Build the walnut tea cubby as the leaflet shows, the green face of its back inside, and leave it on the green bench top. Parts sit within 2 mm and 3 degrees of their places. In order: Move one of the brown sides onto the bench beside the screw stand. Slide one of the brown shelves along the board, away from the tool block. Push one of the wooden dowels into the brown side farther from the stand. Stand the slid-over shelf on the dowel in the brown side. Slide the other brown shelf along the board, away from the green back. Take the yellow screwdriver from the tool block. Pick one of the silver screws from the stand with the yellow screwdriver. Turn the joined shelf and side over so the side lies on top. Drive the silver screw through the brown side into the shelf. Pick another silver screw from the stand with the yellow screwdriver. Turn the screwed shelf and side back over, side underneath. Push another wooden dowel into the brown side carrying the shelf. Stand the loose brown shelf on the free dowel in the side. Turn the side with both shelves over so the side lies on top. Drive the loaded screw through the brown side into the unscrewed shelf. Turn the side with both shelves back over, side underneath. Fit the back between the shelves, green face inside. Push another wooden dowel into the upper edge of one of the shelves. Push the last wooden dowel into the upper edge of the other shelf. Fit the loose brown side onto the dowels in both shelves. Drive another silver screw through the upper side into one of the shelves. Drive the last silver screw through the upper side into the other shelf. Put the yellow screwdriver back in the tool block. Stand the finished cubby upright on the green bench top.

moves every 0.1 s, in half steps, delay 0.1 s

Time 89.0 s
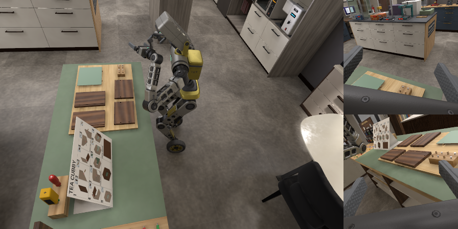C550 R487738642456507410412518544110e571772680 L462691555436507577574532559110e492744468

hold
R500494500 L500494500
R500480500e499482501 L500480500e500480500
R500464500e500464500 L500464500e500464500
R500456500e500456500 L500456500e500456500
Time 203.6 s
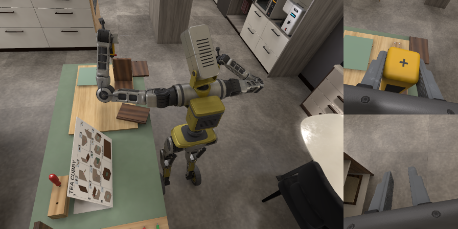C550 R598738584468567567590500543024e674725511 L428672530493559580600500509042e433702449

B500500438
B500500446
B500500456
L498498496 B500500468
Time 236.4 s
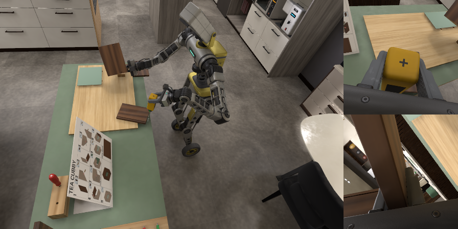C550 R427746548404523482529586457016e507758620 L492712452416547525528500596042e598726440

R500492492469506501500
R500494492470506500500
R500492492470506500500
R500494492469506501500
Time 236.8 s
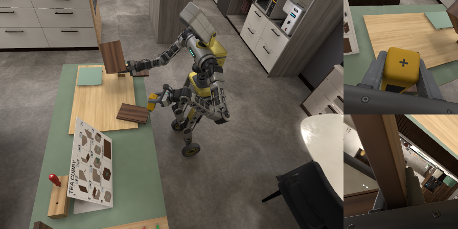C550 R426745546404519482527572436016e511761615 L492712452416547525528500596042e598726440

R500494492470504503500
R498494493470504503500
R500494494470504503500
R500498494470504503500
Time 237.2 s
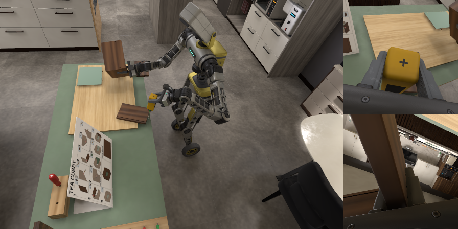C550 R426744544403514481524555420016e514763611 L492712452416547525528500596042e598726440

R500498494470502503500
R501498496470502503500
R501496496470502503500e515508489
R501498496470502503500
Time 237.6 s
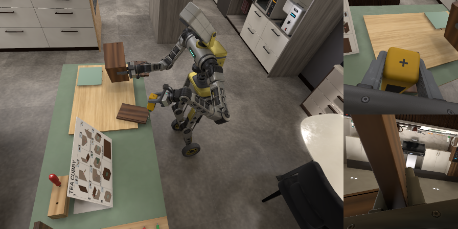C550 R426744543402509481521535409016e519765608 L492712452416547525528500596042e598726440

R500500497470502503500
R500502497469502504500
R501502499470500503500
R501500499476500503500
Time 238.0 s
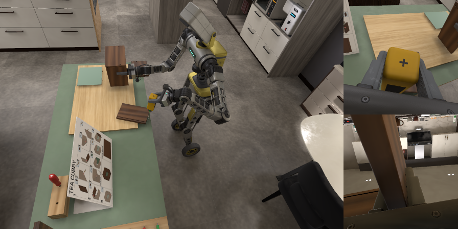C550 R425745542402503480520512403016e523767605 L492712452416547525528500596042e598726440

R501498499483500504500
hold
R501498501499500501500
hold
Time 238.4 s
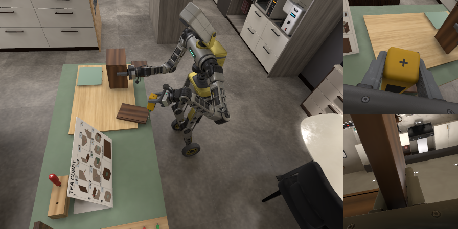C550 R425746542402500480520500402016e526768603 L492712452416547525528500596042e598726440

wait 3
R503494500
R503492500
hold
hold
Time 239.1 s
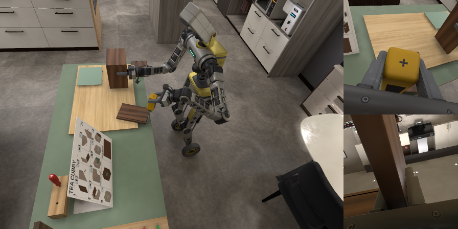C550 R426745542402500480520500402016e526768603 L492712452416547525528500596042e598726440

hold
R501506501
R501514501503500500500e500500506
R500514500e500500506
R500508500e500500503
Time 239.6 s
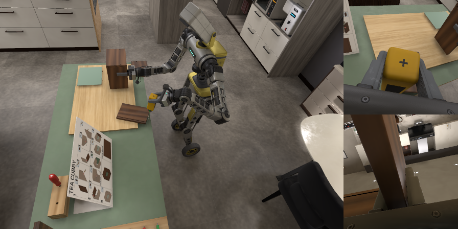C550 R426747542402500480520501402016e526768604 L492712452416547525528500596042e598726440

R501504501e501500501
Re501500501
hold
hold
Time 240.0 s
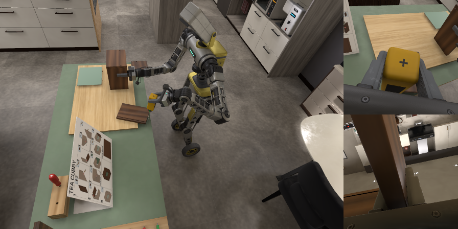C550 R426749542402500480520501402016e527768604 L492712452416547525528500596042e598726440

hold
hold
R500500500
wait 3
L488488519500502500500
L474476541e461486492
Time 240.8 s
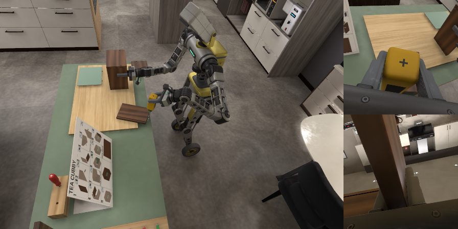C550 R426749542402500480520501402016e527768604 L492712452416547525528500596042e598726440

L462464563499504499500e429496495
L454458577500506497500e404500502
L447454582499506499500e393494508
L447452582499506499500e387488516
